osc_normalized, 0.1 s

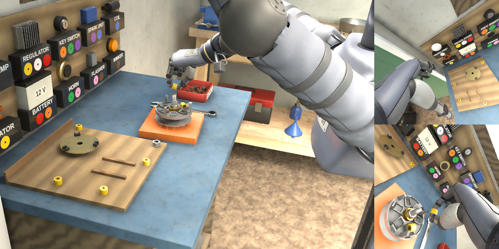R 522 -187 137, 29 -26 -92, 96 12 27, 2, tips 15 34 124, 16 58 126, 7 45 63, -10 42 56, -22 41 51. L 578 118 444, 0 0 -100, -100 -9 0, 96, tips 15 12 123, 21 -106 124, 4 -106 125, -13 -107 122, -28 -104 102. Base. Camera 330 877 570, 12 -88 -46, -98 -17 6

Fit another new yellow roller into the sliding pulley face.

[0.003, -0.005, -0.073, 0.000, 0.000, 0.000, 1.00, 0.000, 0.000, 0.000, 0.000, 0.000, 0.000, 0.000, 0.000, 0.000, -0.005, 0.016, -0.009, 0.000, 0.000, 0.000, 0.000, 0.000, 0.000, 0.000, 0.000, 0.000, -1.00, 0.000, 0.000, 0.000, 0.000, 0.000, 0.000, 0.000, 0.000, 0.000, 0.000, 0.000, 0.000, 0.000, 0.000, 0.000, 0.000, 0.000, 0.000]
